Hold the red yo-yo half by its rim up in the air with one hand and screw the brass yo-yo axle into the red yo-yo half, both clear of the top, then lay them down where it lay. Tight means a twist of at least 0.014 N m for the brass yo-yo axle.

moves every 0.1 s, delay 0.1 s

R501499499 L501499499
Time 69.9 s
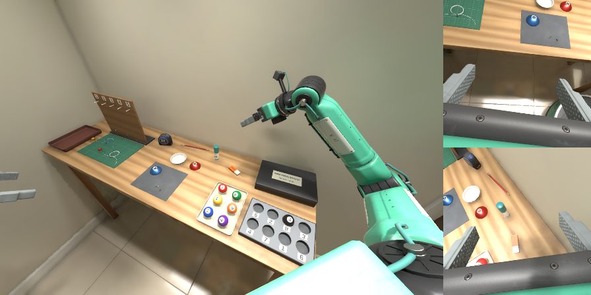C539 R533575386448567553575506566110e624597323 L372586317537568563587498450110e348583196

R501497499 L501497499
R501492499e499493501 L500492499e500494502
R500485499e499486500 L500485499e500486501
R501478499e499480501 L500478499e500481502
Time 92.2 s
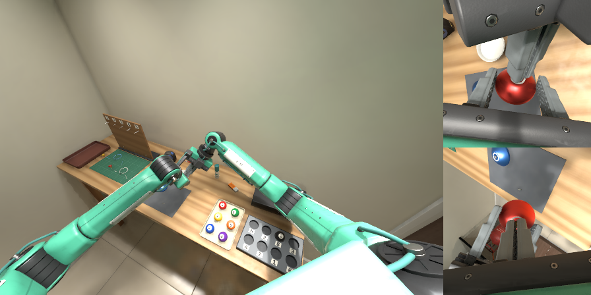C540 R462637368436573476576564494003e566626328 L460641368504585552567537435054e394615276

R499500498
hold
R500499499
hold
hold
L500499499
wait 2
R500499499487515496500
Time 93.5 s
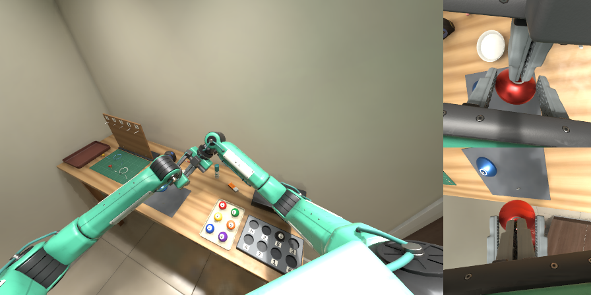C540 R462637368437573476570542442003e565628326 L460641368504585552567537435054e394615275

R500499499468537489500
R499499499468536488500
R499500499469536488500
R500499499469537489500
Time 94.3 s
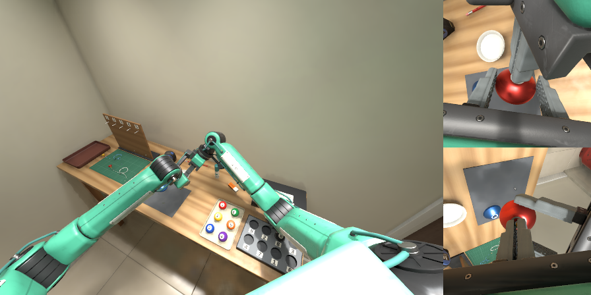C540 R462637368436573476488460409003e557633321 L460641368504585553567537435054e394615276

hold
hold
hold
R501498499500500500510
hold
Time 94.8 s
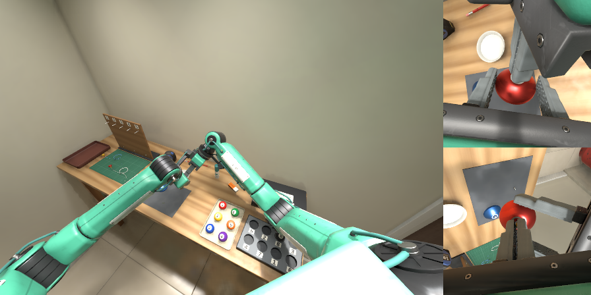C540 R462637368436573476488460409004e557633321 L460641368504585553567537435054e394615276

hold
R500500499
R500500499509490503500
R500499499523473509500
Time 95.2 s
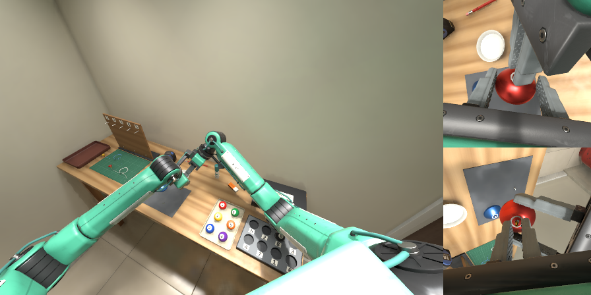C540 R462637368436573476490461408013e557633321 L460641368504585552567537435054e394615276

R500499499533462512500
R499501499537458513500
R499501498537458514500e507493507
R500500498537457514500
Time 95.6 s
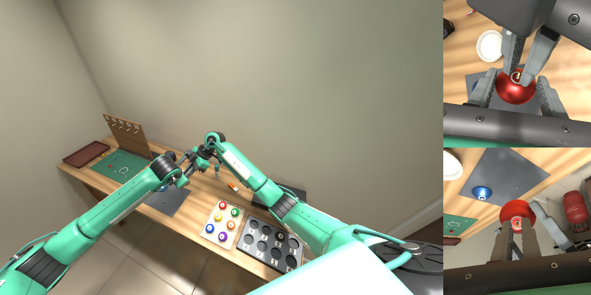C540 R462637368436573476552518417013e562630324 L460641368504585552567537435054e393615275

R500499499537458514500
R500498499537458514500
R500499499537458513500e505493506
R500499499537457513500
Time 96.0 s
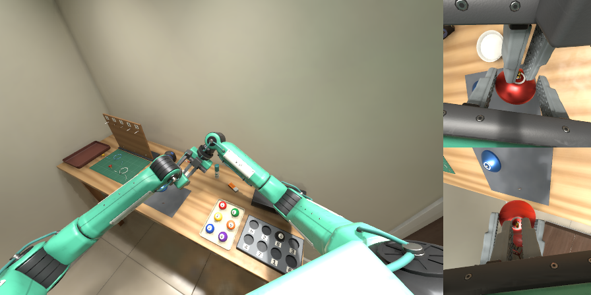C540 R461637368436573476577562484013e566627327 L460641368504585552567537435054e393615275

R500499499537457514500
R500498499536458514500
R501499499537457514500
R501499499537457514500e503496504
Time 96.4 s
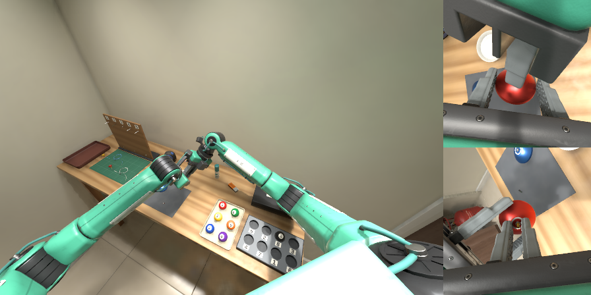C540 R462637368436573476546562564013e569623330 L460641368504585552567537435054e393615275

R500499499537458513500
R499499499537458514500
R500499499529467511500
R501499499514484505500
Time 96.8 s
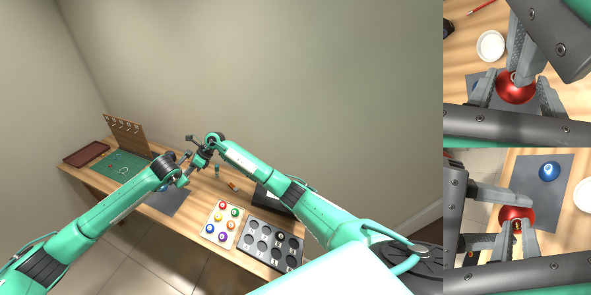C540 R461637368436573476493526596013e571622331 L460641368504585552567537435054e394615276

R500499499504496501487
R500499499500500500500
hold
hold
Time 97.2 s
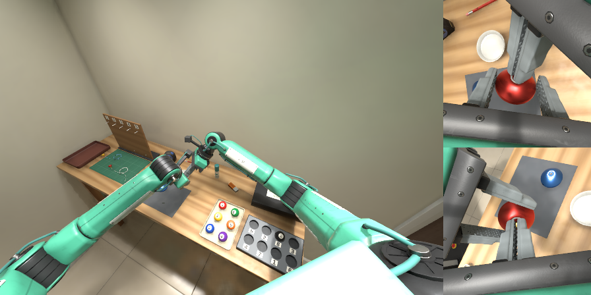C540 R462637368436573476485519597003e571621332 L460641368504585552567537435054e393615276

R500499498492510497500
R500499498477527492500
R500499499467538488500e491506496
R500499499463542487500
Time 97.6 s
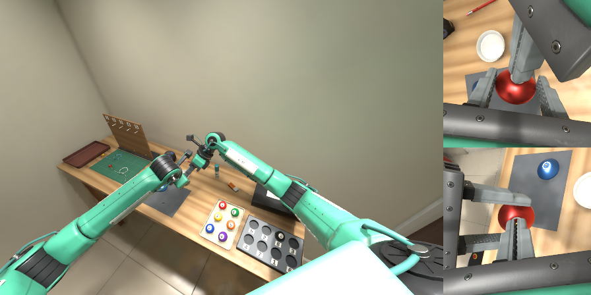C540 R462637368436573476521546586003e570623330 L460641368504585552567537435054e393615276

R499499499463542487500
R500499499463543486500
R500499498463543486500
R500499498464542487500e490507494
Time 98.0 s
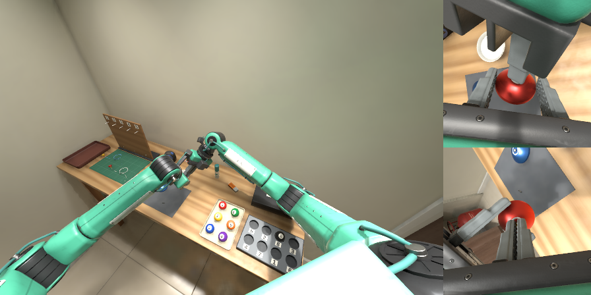C540 R462637368436573476570568521003e568625329 L460641368504585552567537435054e393615275

R500499499463542486500
R499499499463542486500
R500499499464542486500
R500499499463543487500e489508493
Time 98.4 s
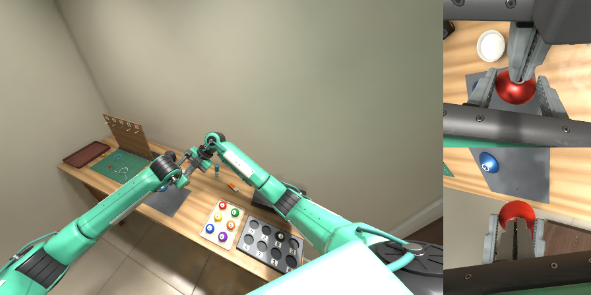C540 R462637368436573476570541441003e565628326 L460641368504585553567537435054e394615275

R500499498464543487500
R500499499464542486500
R500499499463542486500e485507493
R500499499463542487500
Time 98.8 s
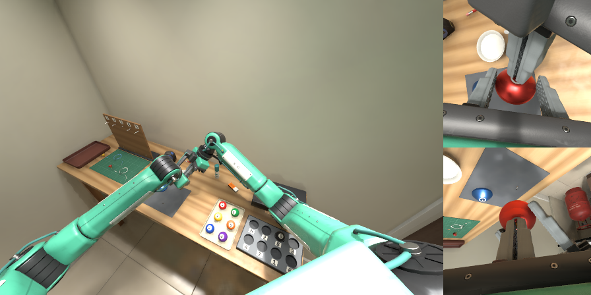C540 R462637368436573476520485403003e560632323 L460641368504585553567537435054e393615276

R500499499471534489510
R500498499486516495500
hold
R500500499500500500500
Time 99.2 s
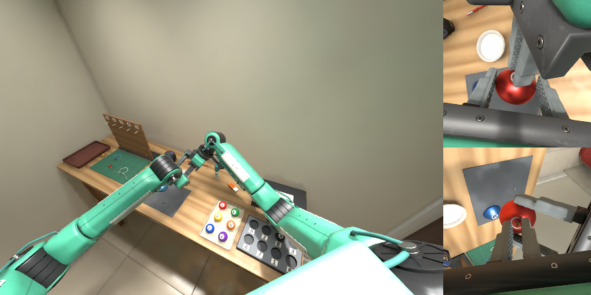C540 R462637368436573476488459409013e557633321 L460641368504585552567537435054e394615276

hold
hold
hold
R500498498516482506500
R500498499531464511500
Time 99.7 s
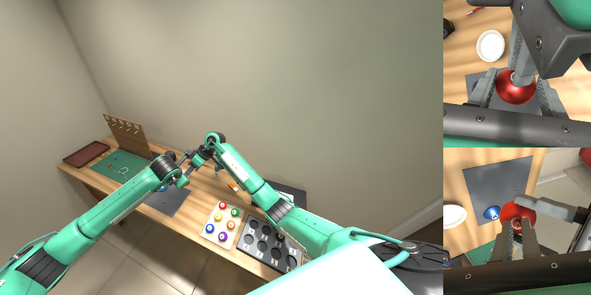C540 R462637368436573476488460409013e557633321 L460641368504585552567537435054e394615276

R501499499537458513500
R501499499537458514500e509493507
R500499499537457514500
R500499499537457514500
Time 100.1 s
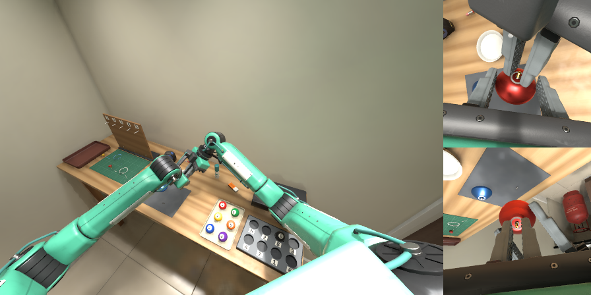C540 R461637368436573476553518417013e563629325 L460641368504585552567537435054e393615275

R500499499537458514500
R501499499537458514500
R500499499537458513500e504494505
R500499499537458513500
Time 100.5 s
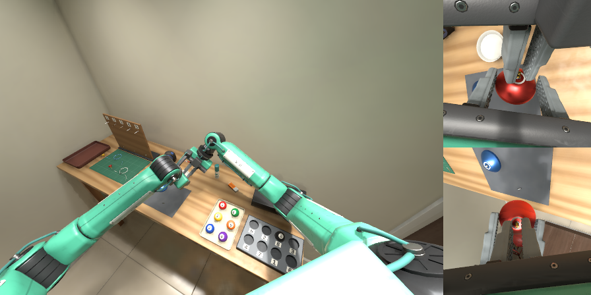C540 R462637368436573476577562484013e567626328 L460641368504585552567537435054e393615275

R500498499537457514500
R500499499537457514500
R500500499537457514500
R500499499537457514500e502495504
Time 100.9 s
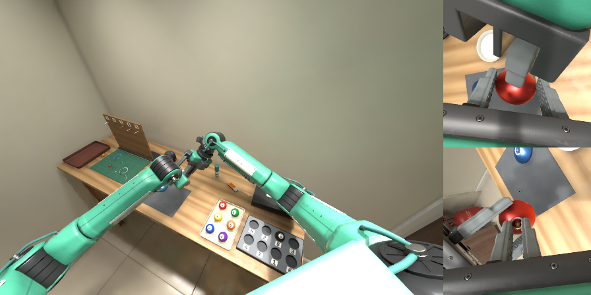C540 R461637368436573476547561564013e570623330 L460641368504585552567537435054e393615275

R500498499537458514500
R500499499534461512500
R501499499521476507500
R501499499508491503487
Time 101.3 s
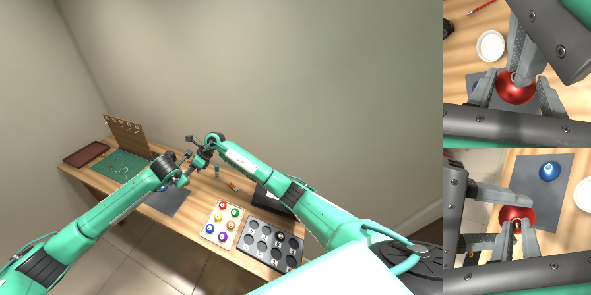C540 R461637368436573476489522597013e571621332 L460641368504585552567537435054e393615275

hold
hold
hold
R499499499497503499500
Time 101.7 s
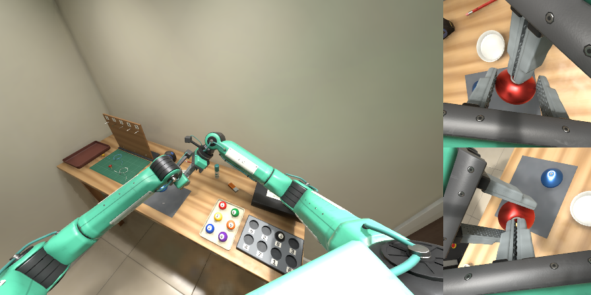C540 R462637368436573476485518597002e572621332 L460641368504585552567537435054e393615275

R500499499484518494500
R500499499471534489500
R500499498465542487500e492508495
R500499498463543487500
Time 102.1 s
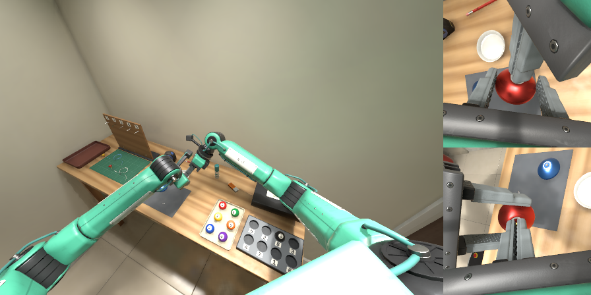C540 R462637368437573476520546586002e570623330 L460641368504585552567537435054e393615275

R500499499463542487500
R499499499463542486500
R499499499463543486500
R500499499464543487500e490508494
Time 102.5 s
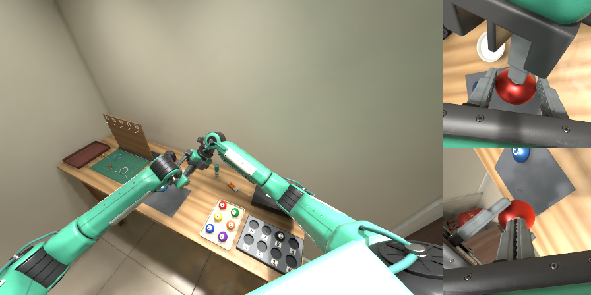C540 R461637368436573475570568522002e568625329 L460641368503585552567537435054e393615275

R500499499463543486500
R500499499463543486500
R500499499464542486500
R500499499463543487500
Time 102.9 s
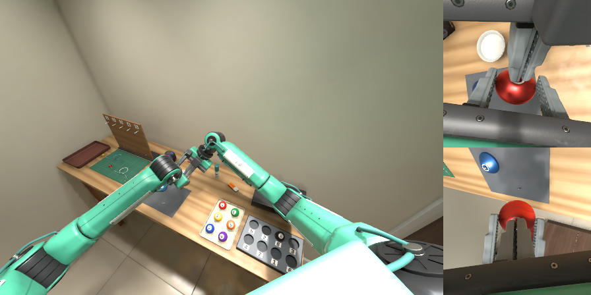C540 R462637368436573476570541442002e564628326 L460641368504585553567537435054e394615276

R500499499463543487500e487508492
R500499499463543486500
R499499499463542486500
R500499499466539488510
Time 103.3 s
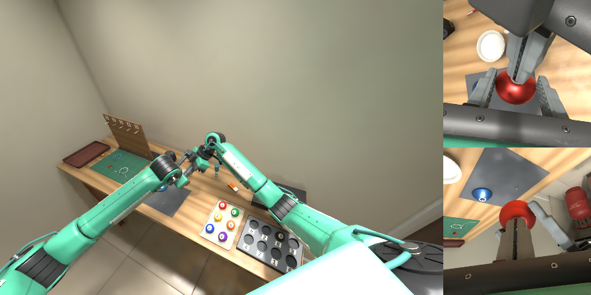C540 R462637368436573476527492404002e560631323 L460641368504585552567537435054e393615276

R500499499479525492500
hold
hold
hold
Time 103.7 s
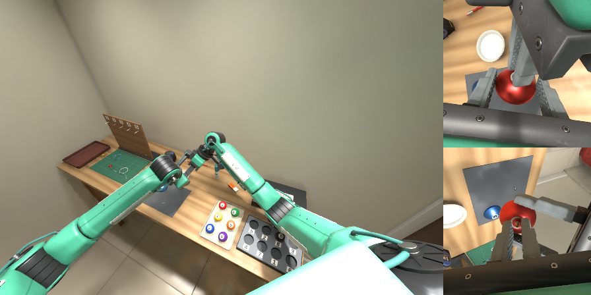C540 R462637368436573476488460409012e558633321 L460641368504585552567537435054e394615276

R500499498515482506500e501497503
R500499498531464511500
R501499499537458513500
R501499500537458514500
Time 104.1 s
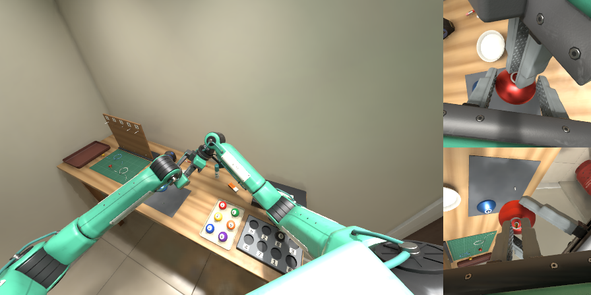C540 R461637368437573476524489404012e561631324 L460641368504585552567537435054e394615276

R500499499536458514500
R500499499536458513500e506494506
R500499499537458514500
R500499499537458514500
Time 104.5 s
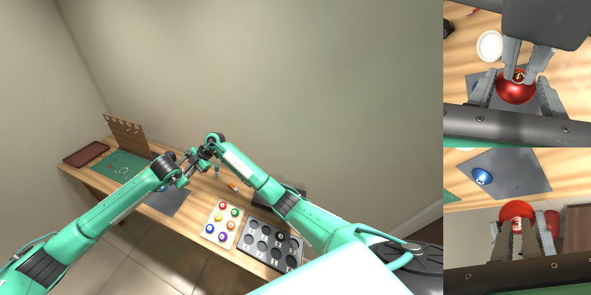C540 R461637368436573476571544445012e565628326 L460641368504585552567537435054e393615275

R500499499537457514500
R501499499537458513500
R500498499537458514500e504494505
R500499499537457514500
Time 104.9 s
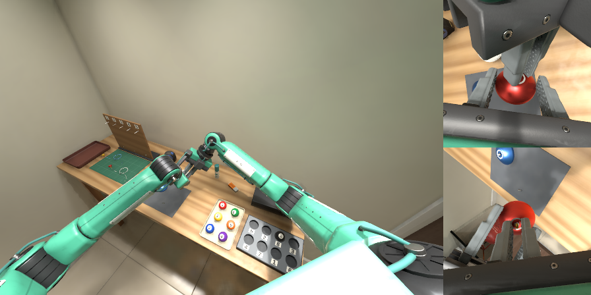C540 R461637368436573476569568526012e568624329 L460641368504585552567537435054e393615275

R500499499537457514500
R500499499537457513500
R500499499537458513500
R501499499534461513500e502497502
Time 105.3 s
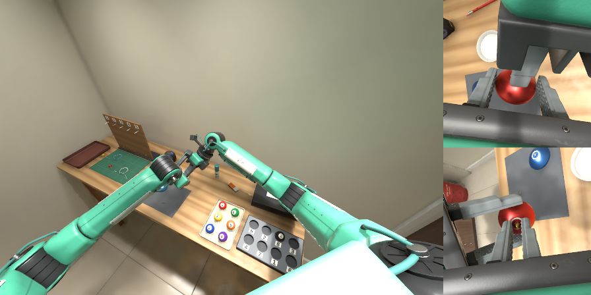C540 R461637368437573476524549584012e570622331 L460641368504585552567537435054e393615275

R501499498522475508500
R500499498508491503488
hold
hold
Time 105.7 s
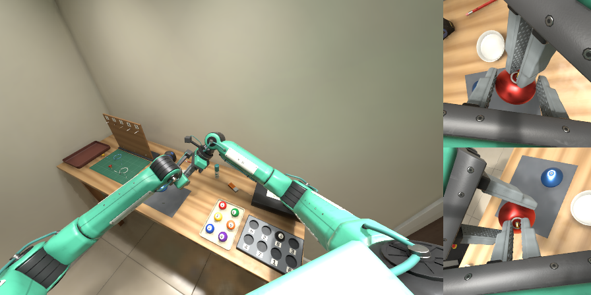C540 R462637368436573476485519597003e571621331 L460641368504585552567537435054e393615275

R500499499500500500500
R500499499498503499500
R500499499485518494500
R500499499471533489500
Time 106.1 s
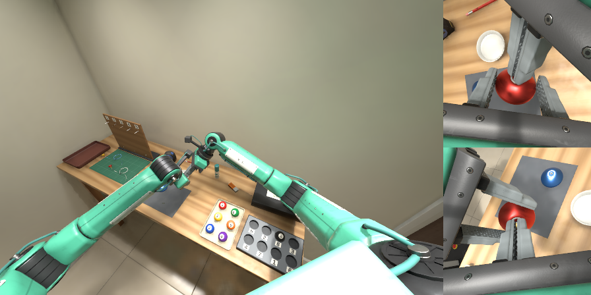C540 R461637368436573476490523597003e571622331 L460641368504585552567537435054e393615275

R500499499464541487500
R500499499464542487500
R500499499464543487500e492508494
R500499499463543486500
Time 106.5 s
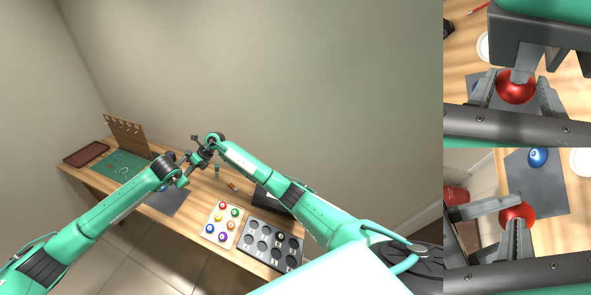C540 R462637368436573476549563560003e569624329 L460641368504585552567537435054e394615275

R500499499463543486500
R500499499463543486500
R500499499463543486500e490507494
R500499499464542486500
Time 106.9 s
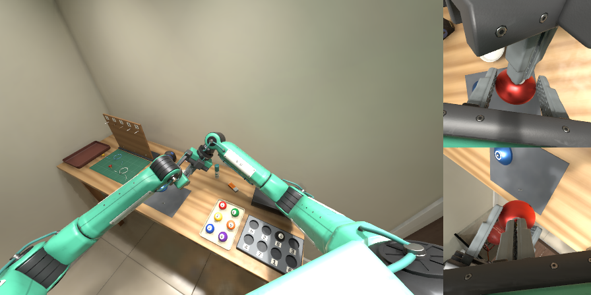C540 R462637368436573476577560479003e566627327 L460641368504585552567537435054e394615275

R500499499464542486500
R500499499463543487500
R500499499463543487500e488508493
R500499499463543486500
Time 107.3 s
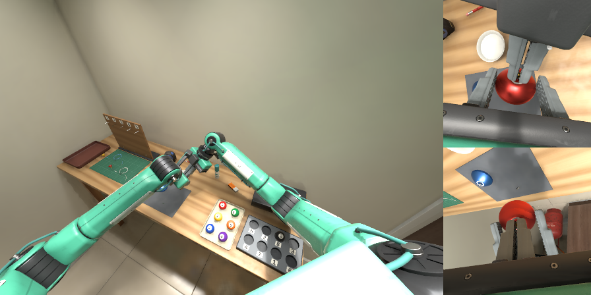C540 R462637368436573476549514414003e562630324 L460641368504585552567537435054e394615275

R500499499464542486500
R500499499466539488510
R500499499479524492500
R500499499492509497500
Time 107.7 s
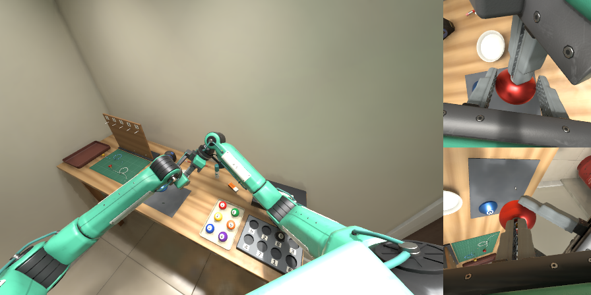C540 R462637368436573476496466406012e559632322 L460641368504585552567537435054e394615276

hold
hold
hold
R500499498516482506500e502497503
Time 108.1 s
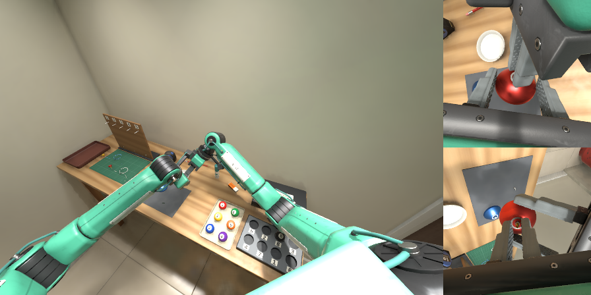C540 R461637368436573476488459409013e558632321 L460641368504585552567537435054e394615276

R500499498532464511500
R501499499537458513500
R501499499537457514500
R500499499536458514500e506493507
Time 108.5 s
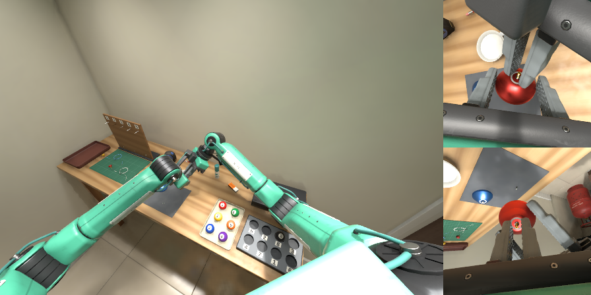C540 R461637368436573476546511412013e563629325 L460641368504585552567537435054e393615276

R500499499537458514500
R500499499537458513500
R500499500537458513500
R500499499537457514500e504494506
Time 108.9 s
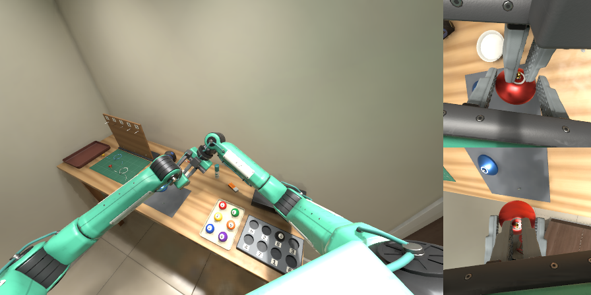C540 R461638368436573476577558474013e566626328 L460641368504585552567537435054e394615276

R501499499537457514500
R500498498537458513500
R500498499537458514500
R500499499536458514500
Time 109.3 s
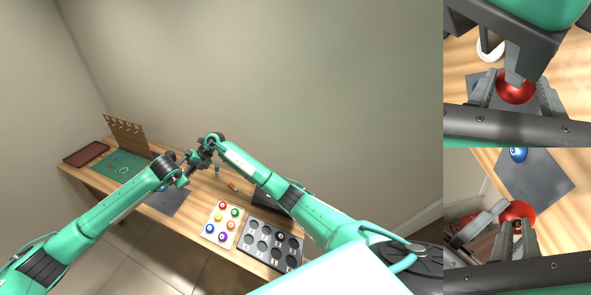C540 R461637368436573476554564555013e569624330 L460641368504585552567537435054e393615276

R500499499537457514500e502495504
R500499499537457513500
R501499499535460513500
R501499499522475508500
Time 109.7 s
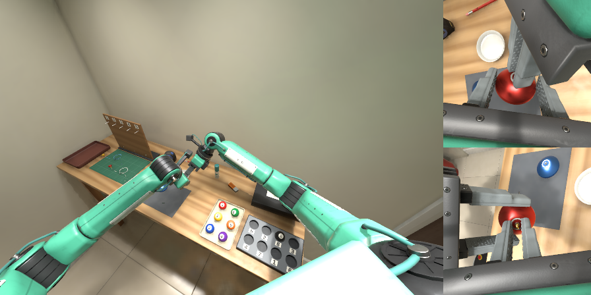C540 R461637368436573476493526596013e572621332 L460641368504585552567537435054e394615276

R500499499508491503487
hold
hold
hold
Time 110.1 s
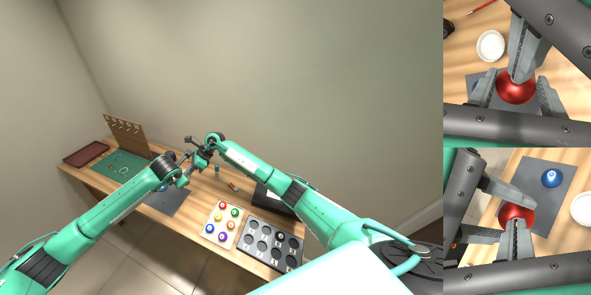C540 R461637368436573476484518597002e572621332 L460641368504585552567537435054e393615275

R500499498497504499500
R500499498484518494500
R500499499471534489500e493505496
R499499499465541487500
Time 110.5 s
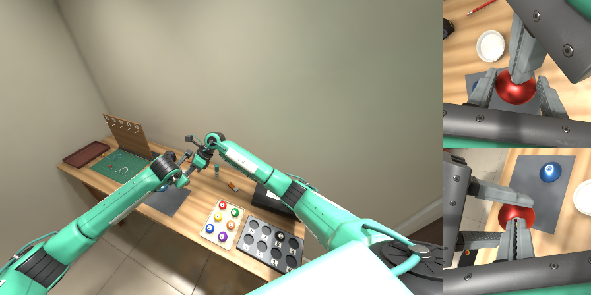C540 R461637368436573476512541591002e571622331 L460641368504585552567537435054e393615275

R500500499463542487500
R500499499463543487500
R500499499463543486500
R500499499463543486500e490507495
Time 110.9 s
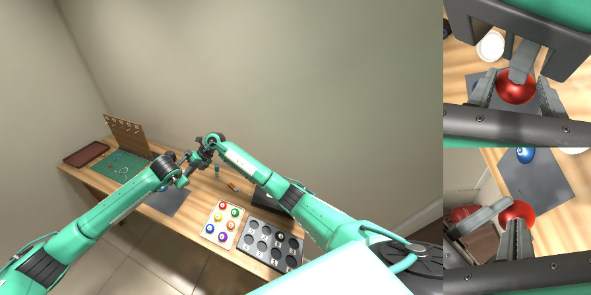C540 R461638368436573476566568532002e569624329 L460641368504585553567537435054e393615275

R500499498463542486500
R500499499464542486500
R500499499464543486500
R500499499464542487500e489508494
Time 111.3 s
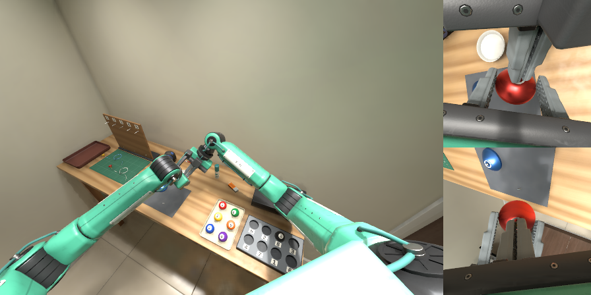C540 R461637368436573476575552460002e566627327 L460641368504585553567537435054e394615275

R500499499463543487500
R500499499463543486500
R500499499463542486500
R500499499463542487500e486507492
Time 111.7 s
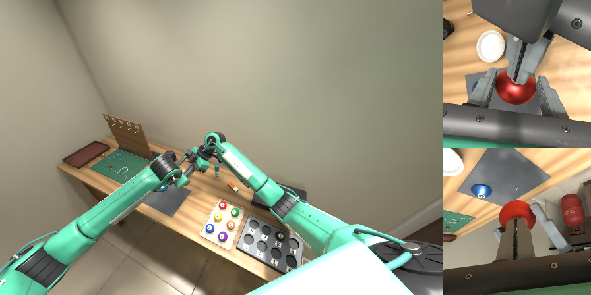C540 R461637368436573476527492404003e561630324 L460641368504585553567537435054e394615276

R500499499466539488510
R500499499479525492500
hold
R500499498499501499500
